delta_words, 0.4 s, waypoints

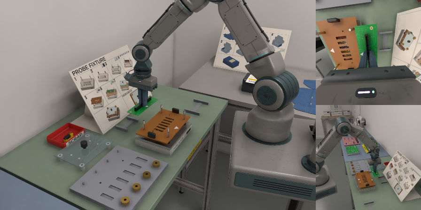R -61 583 1074, -1 100 0, -87 -1 50, 7. Base. Camera 725, 0 48 88, 100 0 0

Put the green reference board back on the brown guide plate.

R right 82 down 8 near 43 ccw 1 close 7 B500500500
